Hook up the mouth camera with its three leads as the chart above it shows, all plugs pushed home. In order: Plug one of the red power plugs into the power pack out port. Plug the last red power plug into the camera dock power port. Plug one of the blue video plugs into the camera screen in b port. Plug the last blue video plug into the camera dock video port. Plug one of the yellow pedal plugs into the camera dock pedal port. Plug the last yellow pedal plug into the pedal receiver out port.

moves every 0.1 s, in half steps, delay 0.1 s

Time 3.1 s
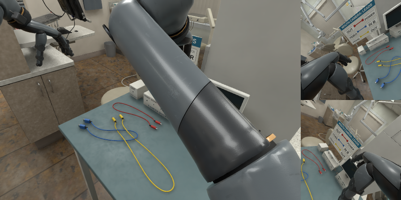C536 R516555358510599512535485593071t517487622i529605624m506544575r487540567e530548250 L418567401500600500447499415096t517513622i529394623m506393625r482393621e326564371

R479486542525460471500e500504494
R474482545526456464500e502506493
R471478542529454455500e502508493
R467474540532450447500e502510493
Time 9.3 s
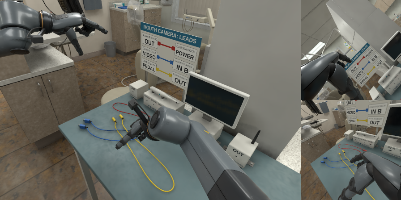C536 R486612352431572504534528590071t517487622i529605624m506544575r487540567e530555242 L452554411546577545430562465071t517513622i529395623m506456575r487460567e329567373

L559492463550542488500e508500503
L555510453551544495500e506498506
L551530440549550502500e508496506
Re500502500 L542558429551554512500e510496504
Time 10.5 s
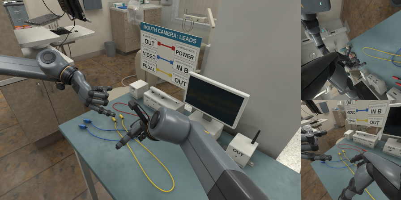C536 R486613352431572503534528590071t517487622i529605624m506544575r487540567e530555242 L469596372587540528482474595071t517513622i529395623m506456575r487460567e338561377

L483564500607586516500e537466509
L487548510599584516500e535468508
L488538517590582516500e534472506
L488530522583580517500e530476505
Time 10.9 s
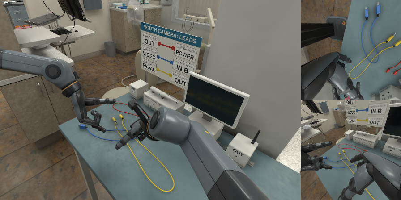C536 R486613352431572503534528590071t517487622i529605624m506544575r487540567e530555242 L465611370593538499535414538071t517513622i529395623m506456575r487460567e345555379

L487524527579576521500e530472502
L488518531572570523500e528472501
L488512537566566525500
L488508539562560527500
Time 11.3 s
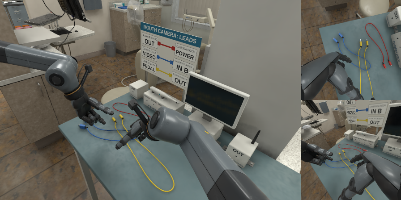C536 R486613352431572503534528590071t517487622i529605624m506544575r487540567e530555242 L461618376578558476546421459071t517513622i529395623m506456575r487460567e351550379

L488504542555554528500
L488498542549546528500
L489494538545540526500
L492492535539536526500
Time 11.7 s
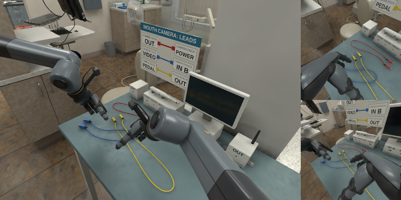C536 R486613352431572503534528590071t517487622i529605624m506544575r487540567e530555242 L457620385552582477531457415071t517513622i529395623m506456575r487460567e355545379

L492490532534530523500
L492492530527522519500
L492492524522518515500
L497492517517512512500
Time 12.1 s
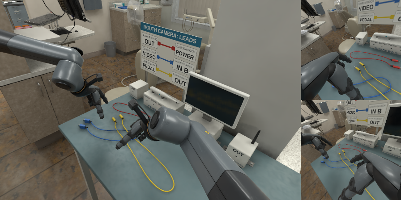C536 R486613352431572503534528590071t517487622i529605624m506544575r487540567e530555242 L455618393533594490514485402071t517513622i529395623m506456575r487460567e358542378

L497494511511508509500
hold
L499500501501500501500
L500500500
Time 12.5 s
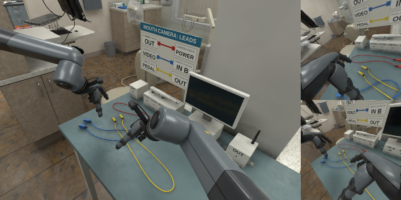C536 R486613352431572503534528590071t517487622i529605624m506544575r487540567e530555242 L454617396526596496508494400071t517513622i529395623m506456575r487460567e359541378

hold
hold
B503500500
B515500500
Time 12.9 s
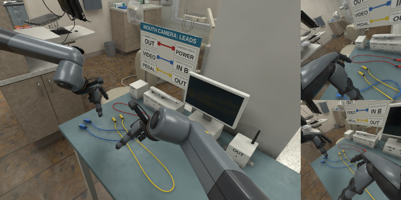C536 R486613352431572503534528590071t517487622i529605624m506544575r487540567e530555242 L454617396526597497508494401071t517513622i529395623m506456575r487460567e359541378

B530500500
B542500500
B548500500
B546500500
